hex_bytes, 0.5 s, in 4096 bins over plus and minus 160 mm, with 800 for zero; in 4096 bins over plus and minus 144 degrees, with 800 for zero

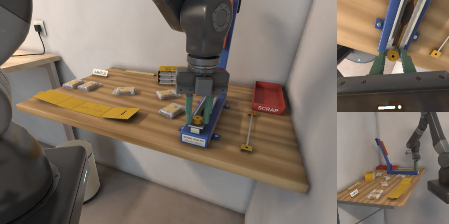R 74 238 411, 0 100 0, 100 0 1, 33. Base. Camera 309, 0 47 88, 100 -1 0

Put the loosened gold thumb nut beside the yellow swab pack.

800807802800800803FFF800800800
